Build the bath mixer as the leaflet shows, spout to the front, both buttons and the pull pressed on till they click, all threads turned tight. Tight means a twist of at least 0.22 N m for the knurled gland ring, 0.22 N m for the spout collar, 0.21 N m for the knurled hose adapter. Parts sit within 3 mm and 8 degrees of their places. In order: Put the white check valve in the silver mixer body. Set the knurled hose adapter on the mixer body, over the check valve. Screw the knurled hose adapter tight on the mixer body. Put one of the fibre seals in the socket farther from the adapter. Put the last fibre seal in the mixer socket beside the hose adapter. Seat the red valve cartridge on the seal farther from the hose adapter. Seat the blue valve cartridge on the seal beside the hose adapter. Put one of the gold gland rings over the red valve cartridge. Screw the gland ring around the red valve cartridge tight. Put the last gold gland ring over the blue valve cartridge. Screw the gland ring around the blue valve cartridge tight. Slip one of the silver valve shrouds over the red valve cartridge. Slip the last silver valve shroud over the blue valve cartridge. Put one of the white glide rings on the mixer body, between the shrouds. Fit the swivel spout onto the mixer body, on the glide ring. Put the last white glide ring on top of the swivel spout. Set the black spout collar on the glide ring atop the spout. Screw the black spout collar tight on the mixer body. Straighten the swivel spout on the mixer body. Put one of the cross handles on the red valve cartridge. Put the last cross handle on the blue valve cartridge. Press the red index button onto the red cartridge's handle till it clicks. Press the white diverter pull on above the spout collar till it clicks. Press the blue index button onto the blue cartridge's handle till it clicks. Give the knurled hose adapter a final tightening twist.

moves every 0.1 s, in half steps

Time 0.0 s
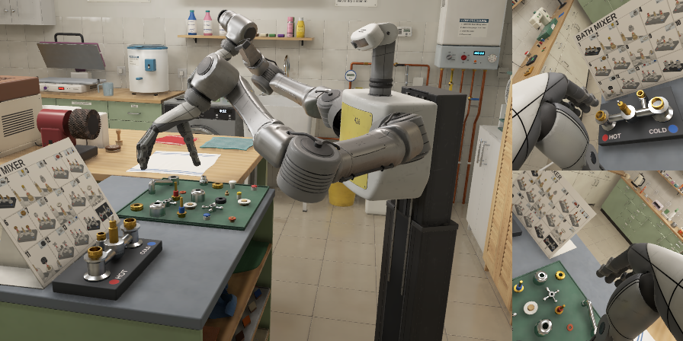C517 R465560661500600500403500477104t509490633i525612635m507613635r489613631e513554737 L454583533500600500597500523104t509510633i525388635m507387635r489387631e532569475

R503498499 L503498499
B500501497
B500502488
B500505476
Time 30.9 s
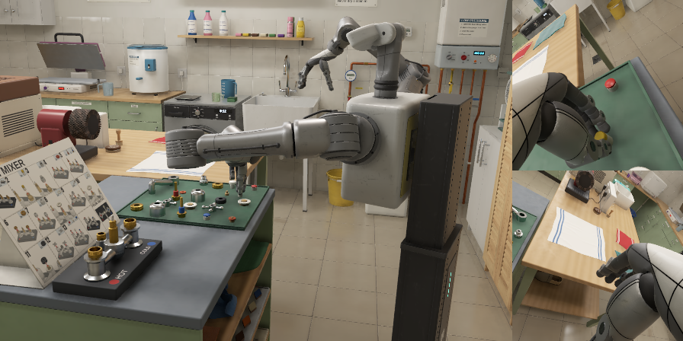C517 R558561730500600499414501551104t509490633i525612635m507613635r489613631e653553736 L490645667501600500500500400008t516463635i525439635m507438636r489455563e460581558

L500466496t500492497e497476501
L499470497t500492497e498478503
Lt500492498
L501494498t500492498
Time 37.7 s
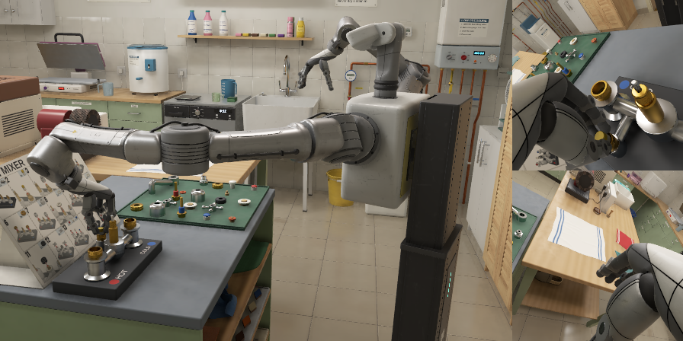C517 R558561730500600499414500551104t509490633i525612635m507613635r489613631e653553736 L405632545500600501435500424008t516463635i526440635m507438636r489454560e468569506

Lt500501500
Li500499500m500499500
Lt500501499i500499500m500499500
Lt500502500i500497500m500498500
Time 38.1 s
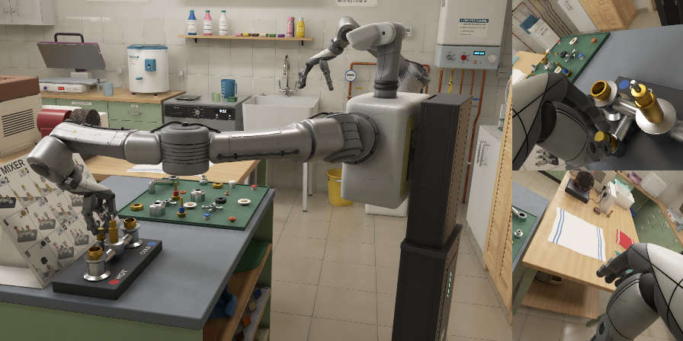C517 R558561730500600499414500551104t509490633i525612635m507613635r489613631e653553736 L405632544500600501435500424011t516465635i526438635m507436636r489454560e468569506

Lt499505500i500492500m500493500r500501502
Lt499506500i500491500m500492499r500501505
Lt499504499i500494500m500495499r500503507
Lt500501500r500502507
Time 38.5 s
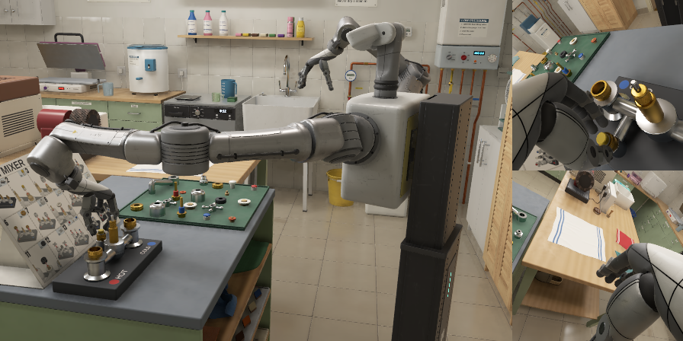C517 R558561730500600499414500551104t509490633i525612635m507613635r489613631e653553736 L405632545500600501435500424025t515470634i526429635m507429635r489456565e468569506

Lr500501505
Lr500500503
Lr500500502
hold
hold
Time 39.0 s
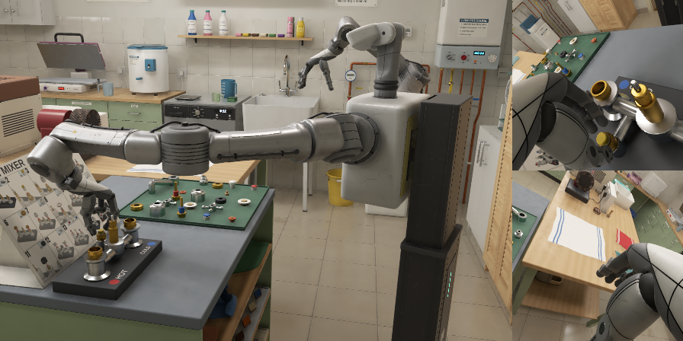C517 R558561730500600499414500551104t509490633i525612635m507613635r489613631e653553736 L405632545500600501435500424025t515470635i526429635m507429635r489457571e468569506

L502470501t500502500i499498500m500498500
L501444505500498500500t499506499i499494500m500494500
L500432528500490500500t499507499i500493500m500493500
L496440556500482500500t499505500
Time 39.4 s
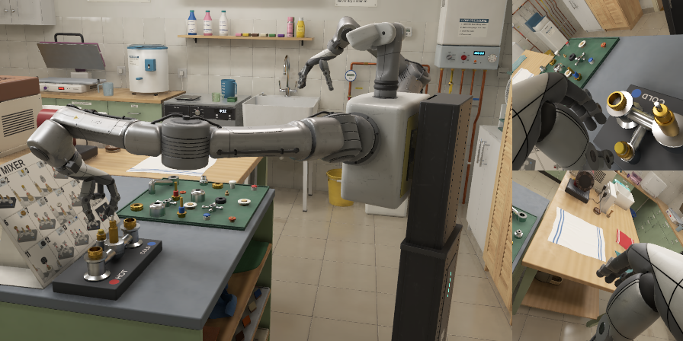C517 R558561730500600499414500551104t509490633i525612635m507613635r489613631e653553736 L405621549500600501439500421037t514476634i526423635m507422635r489457571e468565506

L490464583500474500500e489480526
L488492598500470500500
L488506605500468500500
L490510606500468500500
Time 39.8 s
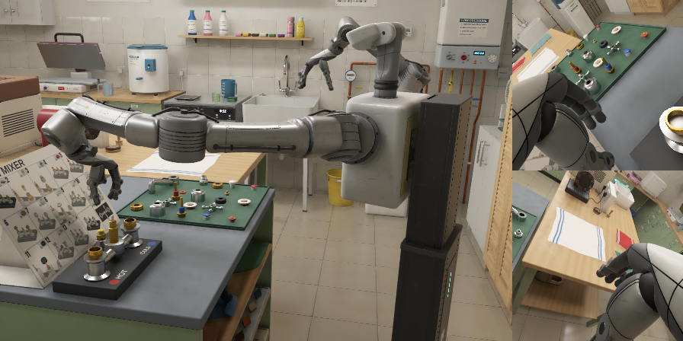C517 R558561730500600499414501551104t509490633i525612635m507613635r489613631e653553736 L402619567500600500455500410040t514477634i526421635m507421635r489457571e466563511

L489510603502468501500
L490510606502466501500
L494510606502466501500e485504540
L499510607501466503500e489496538
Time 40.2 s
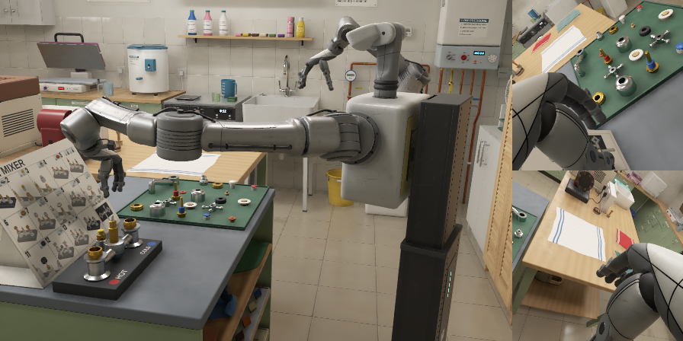C517 R558561730500600499414501551104t509490633i525612635m507613635r489613631e653553736 L400622593501600499482500402040t514477634i526421635m507421635r489457571e463564519

L504512605501466503500
L509512606502464501500
L514512604502464501500
L518512602501464503500e490492543
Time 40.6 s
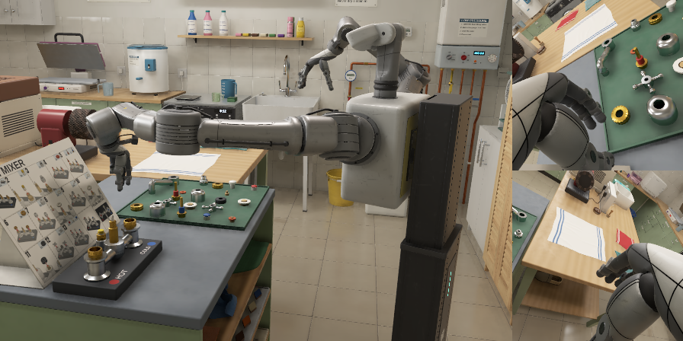C517 R558561730500600499414501551104t509490633i525612635m507613635r489613631e653553736 L402625615501600499508499400040t514477634i526421635m507421635r489457571e461564527

L522510602502464504500e489486549
L528510604503464502500e491486553
L534512602502464501500
L536512599501466503500
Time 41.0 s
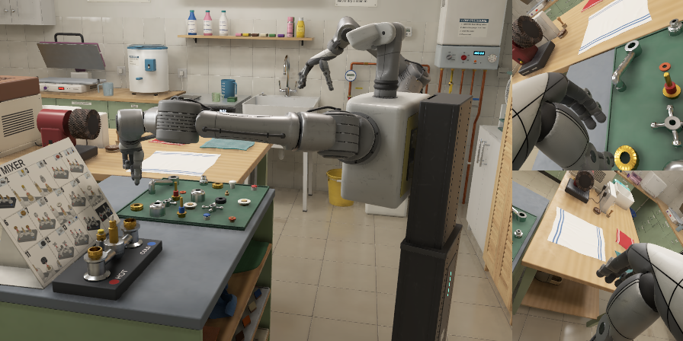C517 R558561730500600499414500551104t509490633i525612635m507613635r489613631e653553736 L408627638501600499534499406040t514477634i526421635m507421635r489457571e460560538

L542512598501466503500
L545512595502464501500
L549512593502464501500
L555512591502466501500e502512581
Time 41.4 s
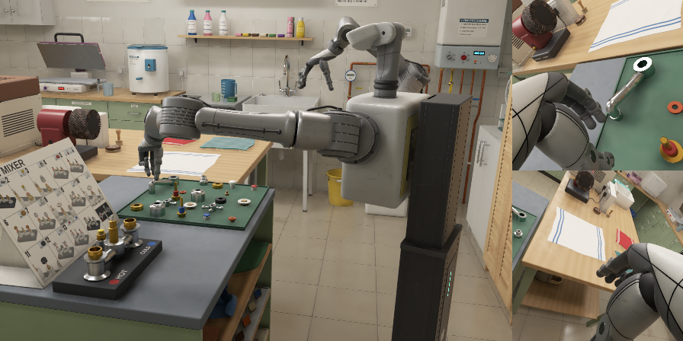C517 R558561730500600499414501551104t509490633i525612635m507613635r489613631e653553736 L417630658501600500557499418040t514477634i526421635m507421635r489457571e459561552

L559512587501466503500
L562510587501466503500
L565510582502466501500
L569510579502466501500
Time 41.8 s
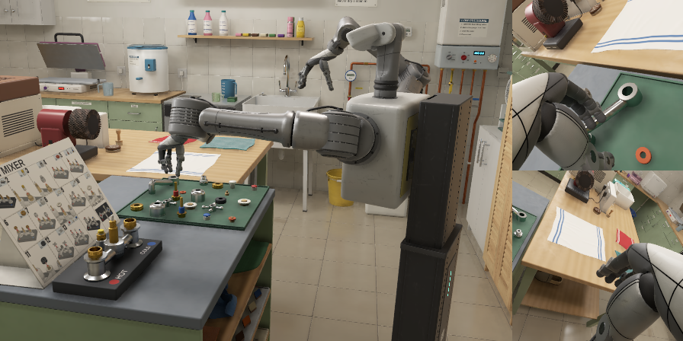C517 R558561730500600499414501551104t509490633i525612635m507613635r489613631e653553736 L431632677500600500576500435040t514477634i526421635m507421635r489457571e461564570

L569510579500468500500e529512599
L569510579500468500500
L572508578500468500500
L570508573502468501500
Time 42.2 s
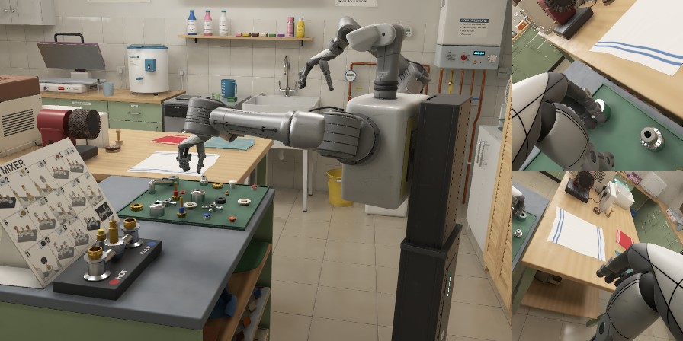C517 R558561730500600499414501551104t509490633i525612635m507613635r489613631e653553736 L446635695501600500589499455040t514477634i526421635m507421635r489457571e468567591

L557510560502474501500
L541510541500482500500e540510569
L521506520
L507500504
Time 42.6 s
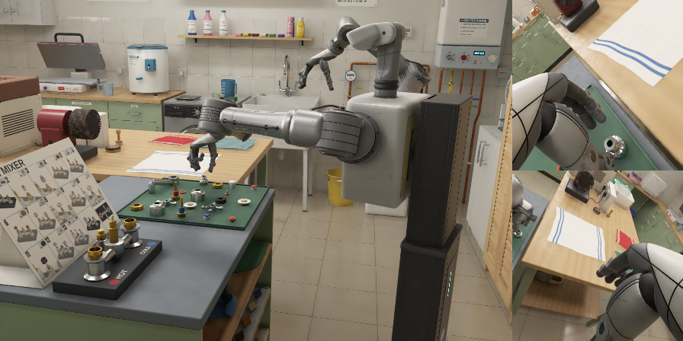C517 R558561730500600499414500551104t509490633i525612635m507613635r489613631e653553736 L453636703501600500594499466040t514477634i526421635m507421635r489457571e476569604

hold
hold
hold
hold
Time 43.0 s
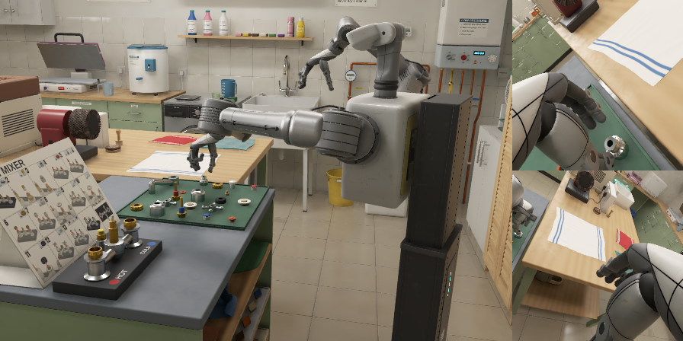C517 R558561730500600499414500551104t509490633i525612635m507613635r489613631e653553736 L453637703501600500594500465040t514477634i526421635m507421635r489457571e476569604

hold
L500496496500498500500
hold
L500498496
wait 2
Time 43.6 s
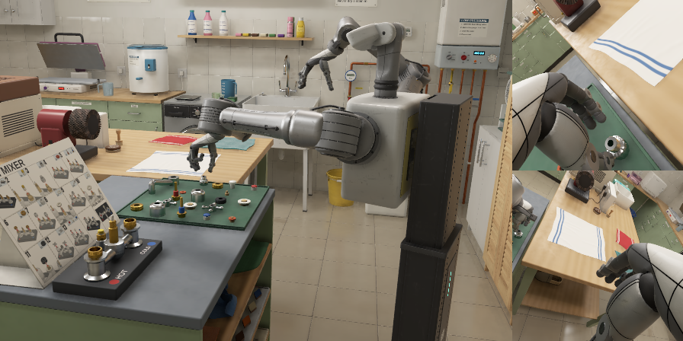C517 R558561730500600499414500551104t509490633i525612635m507613635r489613631e653553736 L453637703501600500594499466040t514477634i526421635m507421635r489457571e476569604

L500518496
L500540496501502503500
L501546498
L501540498
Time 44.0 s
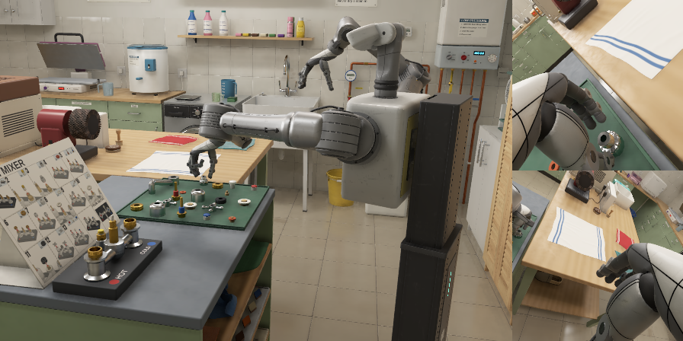C517 R558561730500600499414500551104t509490633i525612635m507613635r489613631e653553736 L453643702499600500594501465040t514477634i526421635m507421635r489457571e476574604

L502530497
L502520497
L502508497
hold
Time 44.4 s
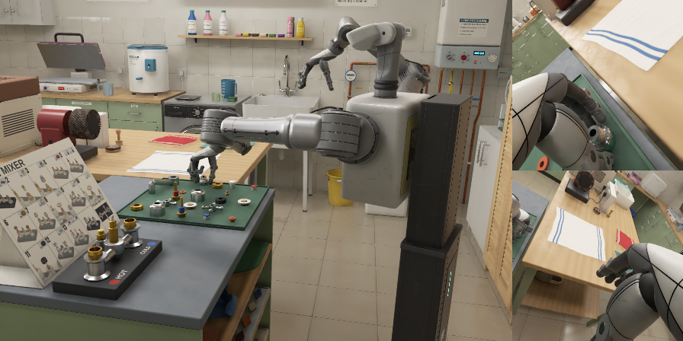C517 R558561730500600499414500551104t509490633i525612635m507613635r489613631e653553736 L453648703499600500594501465040t514477634i526421635m507421635r489457571e477577605

hold
Lt501496500i500502500m500502500
Lt501493500i500505500m500505500
hold
Lt501495500i500505500m500505500
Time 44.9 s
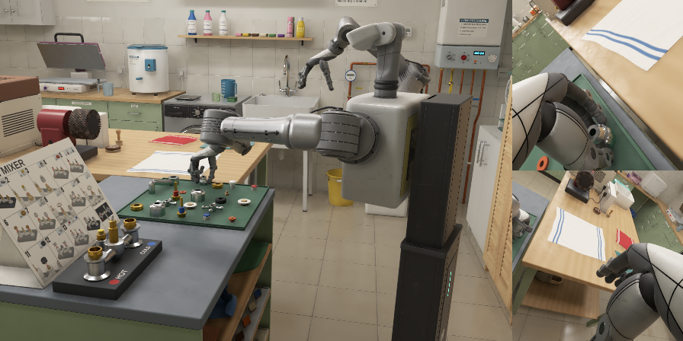C517 R558561730500600499414500551104t509490633i525612635m507613635r489613631e653553736 L453648702499600500594501465030t515472634i526426635m507425635r489457571e477578605

Lt501495500i500505500m500505500
Lt500501500i500505500m500505500
Lt501490497i499504499m499504498r500500499
Lt502479493i498508497m499507496r500500497
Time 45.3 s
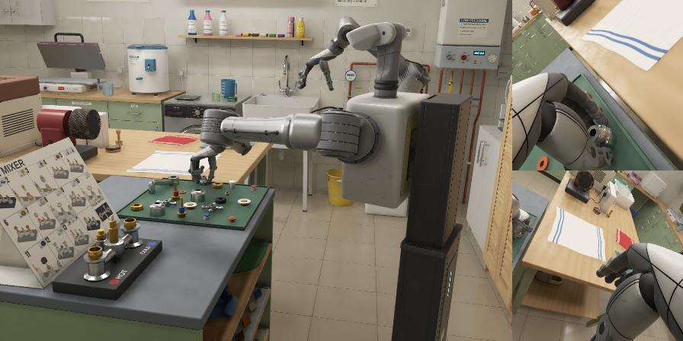C517 R558561730500600499414500551104t509490633i525612635m507613635r489613631e653553736 L453648702499600500594501465026t515471635i526429636m507429635r489457571e477577605

L499496497t503469489i498511496m499510495
L499484497t503473490i498513496m500511495r500500497
L502470497t502474491i498514496m500513496r500500497
L502464497t502475491r500500497e500478500
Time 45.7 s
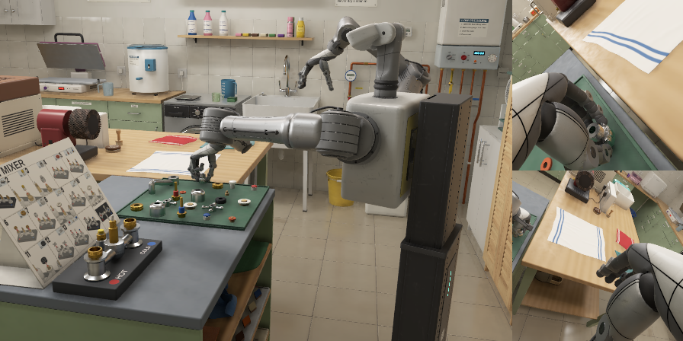C517 R558561730500600499414500551104t509490633i525612635m507613635r489613631e653553736 L453646702499600500594501465023t516468634i526428635m507428635r489457567e477576604

L499466497t502474491r500500497e501478505
L501478498t502474491r500499497
Lt502474491r500499497
Lt502474491r500499497
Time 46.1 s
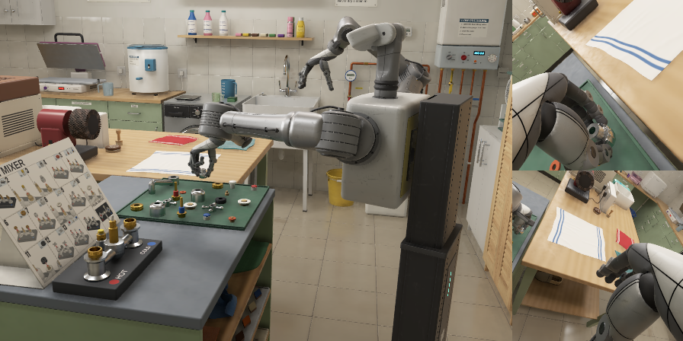C517 R558561730500600499414500551104t509490633i525612635m507613635r489613631e653553736 L453641702499600500594501465023t516468634i526428635m507429635r489456563e476573604

Lt502474491r500499498
L500492496t502474491
L500470496t501474491r500498499
L498444492500498500500t501474491
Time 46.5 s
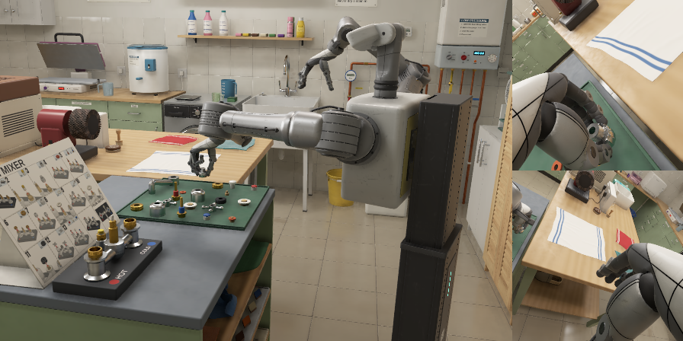C517 R558561730500600499414500551104t509490633i525612635m507613635r489613631e653553736 L453639702499600500594501465023t516468634i526428635m507429635r489454561e476571604

L487430471500490500500t501474491m500513495
L474434447500480500500t501474491e480460467
L459454424500472500500t501474491e475470457
L451480407498468499500t501474491e473480448
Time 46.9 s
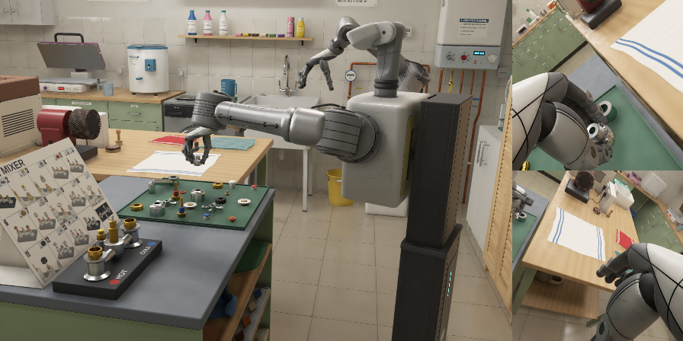C517 R558561730500600499414500551104t509490633i525612635m507613635r489613631e652553736 L447626693499600501597501478023t516468634i526428635m507429635r489453560e471563596

L447496402499466497500t501474491
L447498402498464499500t501474491
L450498402498464499500t501474491
L452498401500464500500t501474491e480496448
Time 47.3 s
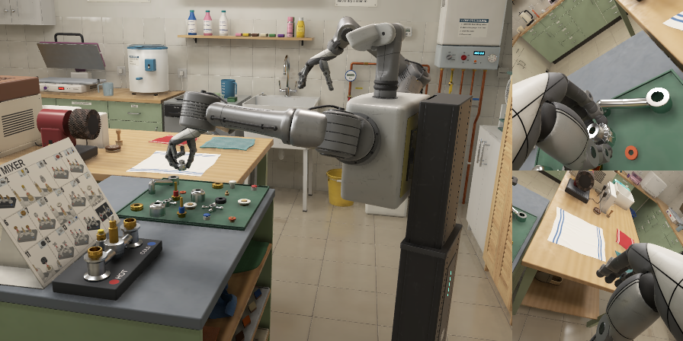C517 R558561730500600499414500551104t509490633i525612635m507613635r489613631e653553736 L436626673500600500600500503023t516468634i526428635m507429635r489453560e465562583

L452496398500462500500t501474491e482492445
L454498398498464499500t501474491e484496448
L457500397498464499500t500474491e486500450
L458498395498462499500t500474491e488500446
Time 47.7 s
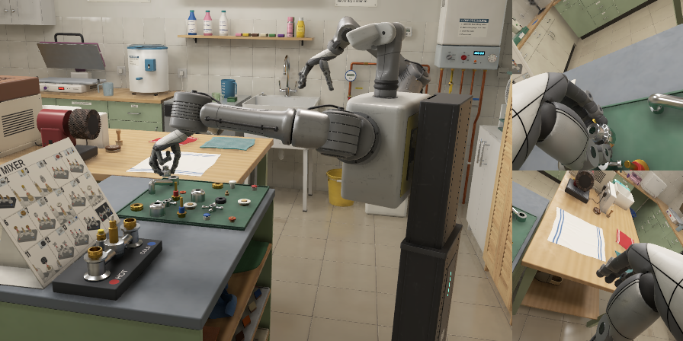C517 R558561730500600499414500551104t509490633i525612635m507613635r489613631e653553736 L426625652500600501596500530023t516468634i526428635m507429635r489453560e461561570

L463496396498462499500t500474491e491496445
L465498395498464499500t500474491
L466498393498464499500t500474491
L469498393500462500500t500474491
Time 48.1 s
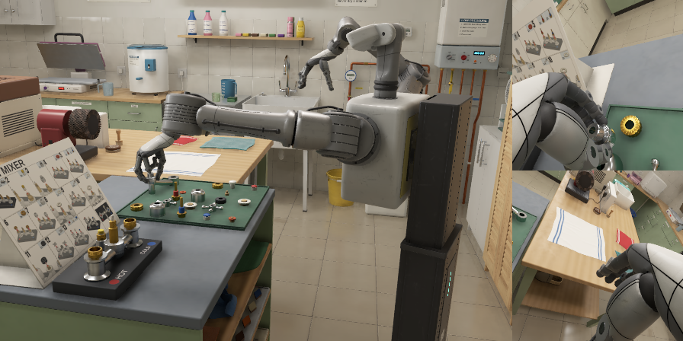C517 R558561730500600499414500551104t509490633i525612635m507613635r489613631e653553736 L418625630500600500584500554023t516468634i526428635m507429635r489453560e459560557

L472498392499464502500t500474491e497498447
L474498393498464499500t500475491e501492444
L476496392498464499500t500475491
L481498393498464499500t500475491
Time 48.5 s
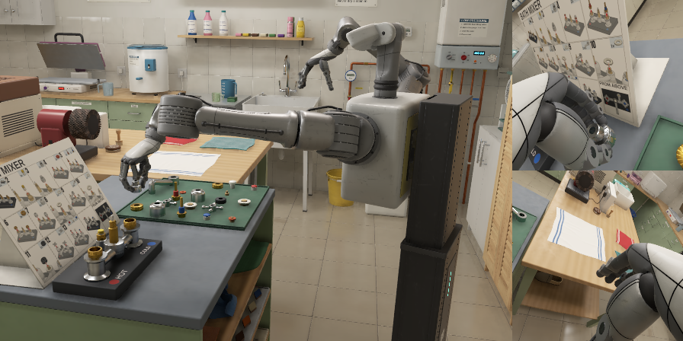C517 R558561730500600499414500551104t509490633i525612635m507613635r489613631e653553736 L412625607500600501566500575023t516468634i526428635m507429635r489453560e459559543

L484498392498464499500t500474491
L484496392500464500500t500475491
L486496391500464500500t500475491e511494443
L490498389498464499500t500475491e512490449
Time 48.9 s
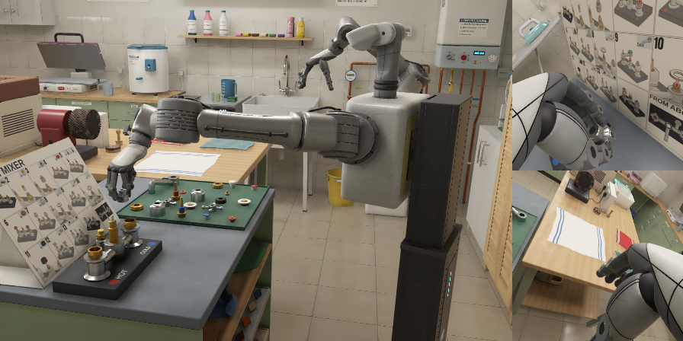C517 R558561730500600499414500551104t509490633i525612635m507613635r489613631e653553736 L408624587500600501547499588023t516468634i526428635m507429635r489453560e461558529

L494496391498464499500t500475491
L494496394499464502500t499475491
L495496392499466502500t499475491
L494498394498466499500t499475491
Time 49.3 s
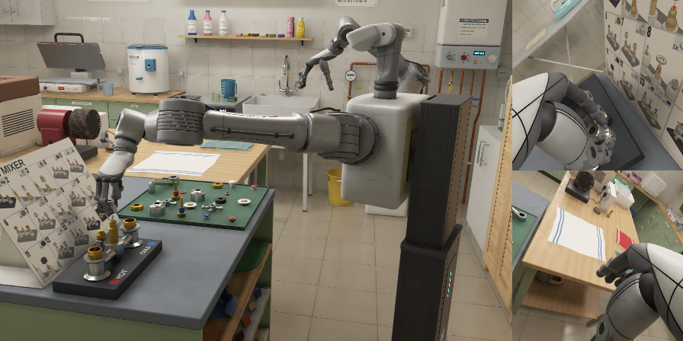C517 R558561730500600499414500551104t509490633i525612635m507613635r489613631e653553736 L406624561499600500519500598023t516468634i526428635m507429635r489453560e465557517

L495500404498468499500t499475491m499513494
L496504421500474500500t499475491
L499510455500486500500t499475491
L500514484t499475491m500512495
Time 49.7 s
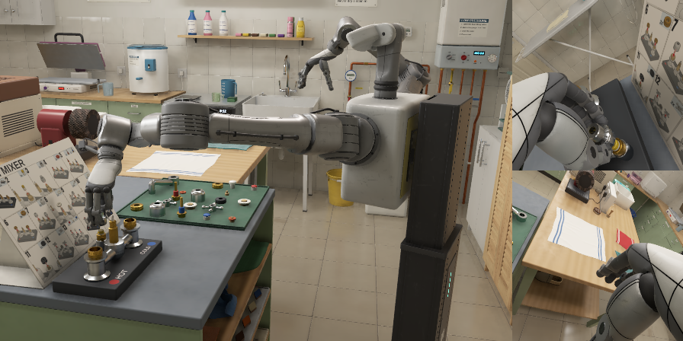C517 R558561730500600499414500551104t509490633i525612635m507613635r489613631e653553736 L405625545500600500500500600023t516468634i526429635m506429635r489453560e468557509

L503516499t499475491e495504509
L502514501t499475491e494504510
Lt499475491e495504509
Lt499475491
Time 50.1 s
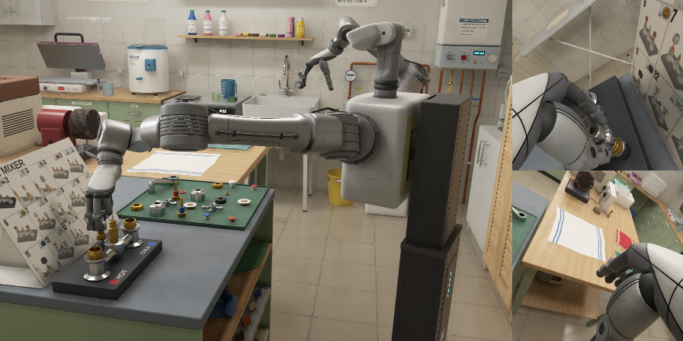C517 R558561730500600499414500551104t509490633i525612635m507613635r489613631e653553736 L405628545500600500500500600023t516468634i526429635m507429635r489453560e467558510

Lt499475491
Lt498475491
L503498499t498475491
Lt498475491
L503500499499500502500t498475491
L502502504495500504500t498475491
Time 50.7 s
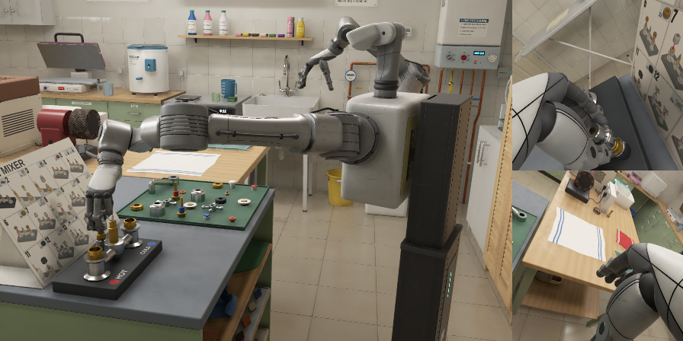C517 R558561730500600499414500551104t509490633i525612635m507613635r489613631e653553736 L405628545499600500500500600023t516468634i526429635m507429635r489453560e467558510

L502506504494500506500t498475491
L502510501t498475491
L503512499t498475491
L503510499t498475491
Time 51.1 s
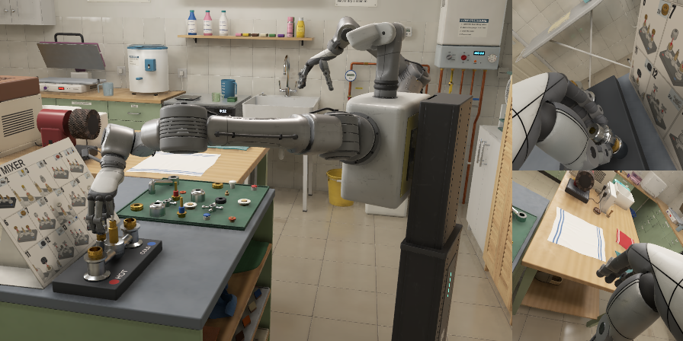C517 R558561730500600499414500551104t509490633i525612635m507613635r489613631e653553736 L405631545497600497500503600023t516468634i526429635m507429635r489453560e467559511

L501506498t498475491
L501506498t497475491
Lt497475491
L503502499t497475491
Lt497475491
